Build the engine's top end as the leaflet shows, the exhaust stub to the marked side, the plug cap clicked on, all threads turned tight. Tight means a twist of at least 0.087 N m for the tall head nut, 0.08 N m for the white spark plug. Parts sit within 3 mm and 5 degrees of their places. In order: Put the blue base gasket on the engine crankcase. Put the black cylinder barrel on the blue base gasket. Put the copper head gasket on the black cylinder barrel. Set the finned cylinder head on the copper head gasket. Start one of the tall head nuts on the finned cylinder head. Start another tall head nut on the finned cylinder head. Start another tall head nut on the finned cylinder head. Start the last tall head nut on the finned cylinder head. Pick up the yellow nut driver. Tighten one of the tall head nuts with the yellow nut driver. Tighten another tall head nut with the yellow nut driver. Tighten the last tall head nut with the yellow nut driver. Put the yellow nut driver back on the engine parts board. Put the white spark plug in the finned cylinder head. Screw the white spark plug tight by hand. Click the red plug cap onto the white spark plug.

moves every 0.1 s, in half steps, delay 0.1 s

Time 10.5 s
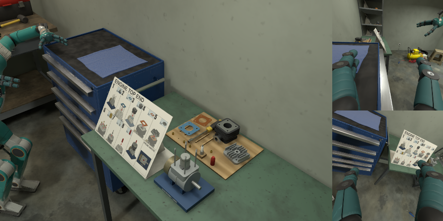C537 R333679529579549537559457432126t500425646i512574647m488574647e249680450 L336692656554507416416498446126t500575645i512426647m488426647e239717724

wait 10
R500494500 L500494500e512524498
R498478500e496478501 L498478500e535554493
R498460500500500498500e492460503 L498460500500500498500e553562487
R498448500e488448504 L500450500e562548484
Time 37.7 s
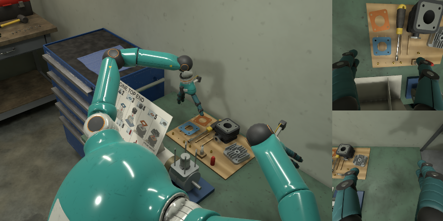C537 R592680427550571550571500430126t500425646i512574647m488574647e569647323 L530717536516599502559492420126t500575645i512426647m488426647e446651531

L495494509507500507500e508484491
L495494509506500505500e505484491
L496494507504500504500e504486493
L497496506e503490494
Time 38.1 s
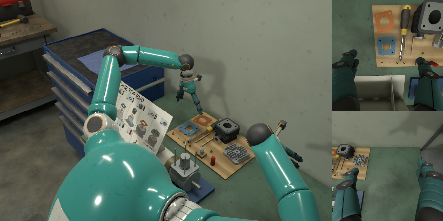C537 R592680427550571550571500430126t500425646i512574647m488574647e569647323 L529716538512599507559498419126t500575645i512426647m488426647e447647529

L499498504501500501500
hold
L500498500
hold
hold
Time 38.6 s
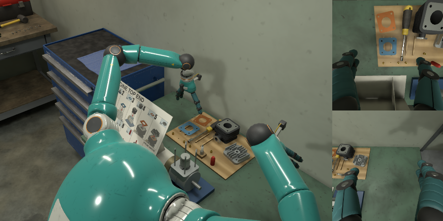C537 R592680427550571550571500430126t500425646i512574647m488574647e569647323 L529715539511599508559500419126t500575645i512426647m488426647e448646528

L500502500t500499500i500501500m500501500
L501514501500498503500t500491500i500509500m500509500
L501532501499496504500t500488500i500512500m500512500
L506560503495494509500t500489500i500511500m500511500
L506582505494492513500t500492500i500510500m500510500
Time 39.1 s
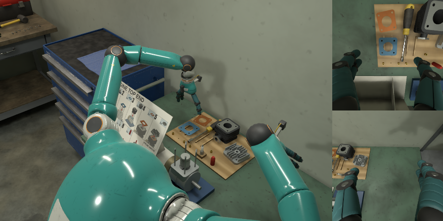C537 R592680427550571550571500430126t500425646i512574647m488574647e569647323 L529717539510599508560500420120t500569646i512432647m488432647e449647528

L506594505494492513500t500494500i500504500m500504500
L504590504493492510500i500504500m500504500e544530505
L501568501496496507500t500499501i500505500m500505500e534526504
L501542501t500502500i500502500m500502500e516518503
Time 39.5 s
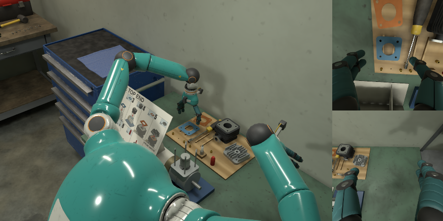C537 R592680427550571550571500430126t500425646i512574647m488574647e569647323 L530737540500600503565502424098t500558646i512443647m488443647e459654530

L500520500t500497500i500503500m500503500e504506501
Lt500485500i500511500m500511500
Lt500498500i500501500m500501500
Lt500503499i500496500m500496500
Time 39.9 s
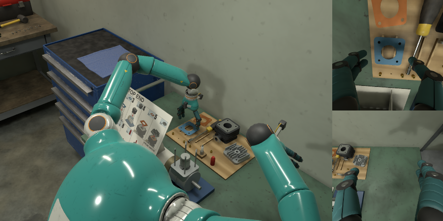C537 R592680427550571550571500430126t500425646i512574647m488574647e569647323 L530743540499600502565503424088t500554646i512448647m488448647e461656530

hold
L500502500t500503499
L500508500
L503516500
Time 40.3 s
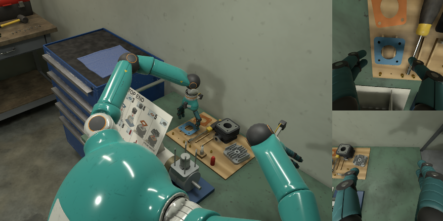C537 R592680427550571550571500430126t500425646i512574647m488574647e569647323 L530743540499600502565503424094t500556646i512445647m488445647e461656530

L503528500
L503536500
L501536499
L501528499
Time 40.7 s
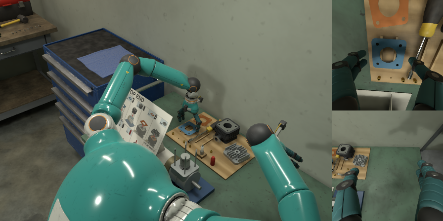C537 R592680427550571550571500430126t500425646i512574647m488574647e569647323 L530748540499600502565503424095t500557645i512445647m488445647e463658531

L500518500
L500510500
hold
hold
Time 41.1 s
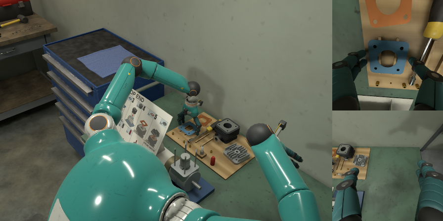C537 R592680427550571550571500430126t500425646i512574647m488574647e569647323 L531752539499600502565502424095t500557645i512445647m488445647e464660531

hold
L500504500
L500506500t500495501i500501500m500501500
Lt500492500i500504499m500504499
L499506501t500493500i500504500m500504500
Lt500495500i500505500m500505500
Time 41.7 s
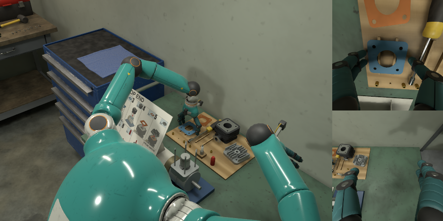C537 R592680427550571550571500430126t500425646i512574647m488574647e569647323 L531753539499600501565501424092t500555645i512446647m488446647e464661531

Li500505500m500505500
Li500505500m500505500
Lt500496500
Lt500495500
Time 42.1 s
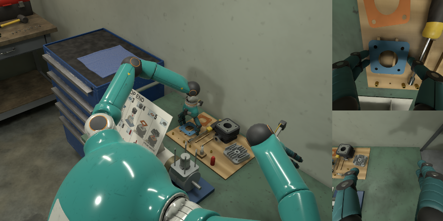C537 R592680427550571550571500430126t500425646i512574647m488574647e569647323 L531753539500600501565501424084t500553645i512452647m488452647e464661531

Lt500498500
L497506503t500494501i500504500m500504500
L497508503t500491501i500506500m500506500
Lt500490501i500506500m500506500
Lt500489501i500506500m500506500
Lt500490500i500505500
Lt500491500m500505500
Lt500492500i500503500m500504500
Lt500493501m500503500
L500500500500500500500t500494501i500502500m500502500
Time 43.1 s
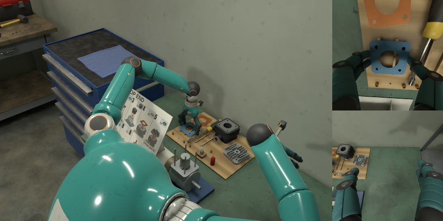C537 R592680427550571550571500430126t500425646i512574647m488574647e569647323 L531753539500600501565501424081t500553645i512455647m488455647e464661531

L499502501t500495501
L499502501501500501500t500495500
L497488500
L497468500
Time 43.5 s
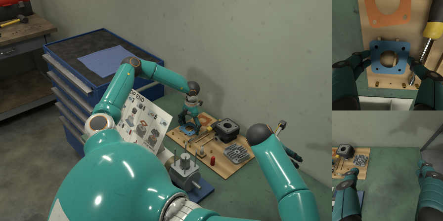C537 R592680427550571550571500430126t500425646i512574647m488574647e569647323 L531753539499600501565501424081t500552645i512455647m488455647e463661532

L500434500
L501406499
L500390497
L499388499e485454484
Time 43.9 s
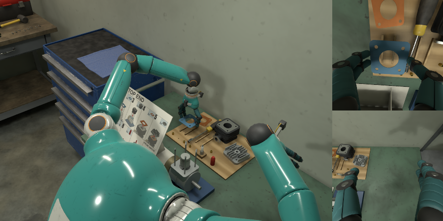C537 R592680427550571550571500430126t500425646i512574647m488574647e569647323 L530737539499600502565502424081t500552645i512454647m488454647e460656531

L500388500
L500388500
L499388499499500501500
L500386497
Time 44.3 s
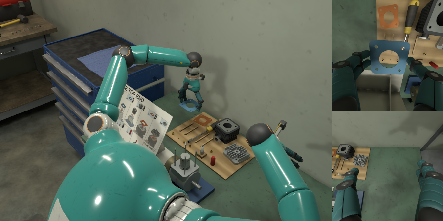C537 R592680427550571550571500430126t500425646i512574647m488574647e569647323 L530713540499600502565502424081t500552645i512454647m488454647e457647527

L498388493e504462474
L496392486e506460473
L494406462e499462475
L490426431
